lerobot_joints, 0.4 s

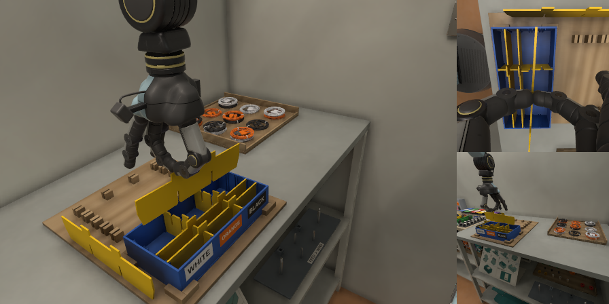R joints -19 23 -1 117 5 39 12, 595 191 1032, 0 5 -100, 100 5 1, 0, tips 0 -11 158, 30 100 174, 0 8 161, -30 98 175. Torso joints 550. Base. Camera 180 476 1339, 62 -62 -49, -73 -68 -5
{"j1.pos": -19.2, "j2.pos": 22.9, "j3.pos": -1.1, "j4.pos": 117.1, "j5.pos": 4.9, "j6.pos": 39.1, "j7.pos": 11.5, "grip.pos": 0, "thumb_x.pos": 0.0, "thumb_y.pos": -10.7, "thumb_z.pos": 158.4, "index_x.pos": 30.3, "index_y.pos": 100.2, "index_z.pos": 174.0, "middle_x.pos": 0.0, "middle_y.pos": 8.0, "middle_z.pos": 160.6, "ring_x.pos": -30.3, "ring_y.pos": 98.0, "ring_z.pos": 174.9, "t1.pos": 550.3, "forward.pos": 0.0, "left.pos": 0.0, "turn_left.pos": 0.0}

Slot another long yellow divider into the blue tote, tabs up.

{"j1.pos": -19.2, "j2.pos": 24.5, "j3.pos": 0.0, "j4.pos": 117.8, "j5.pos": 4.7, "j6.pos": 36.8, "j7.pos": 9.3, "grip.pos": 0, "thumb_x.pos": 0.0, "thumb_y.pos": 6.2, "thumb_z.pos": 145.3, "index_x.pos": 30.3, "index_y.pos": 95.4, "index_z.pos": 175.4, "middle_x.pos": 0.0, "middle_y.pos": -19.0, "middle_z.pos": 139.6, "ring_x.pos": -30.3, "ring_y.pos": 95.5, "ring_z.pos": 175.4, "t1.pos": 550.3, "forward.pos": 0.0, "left.pos": 0.0, "turn_left.pos": 0.0}
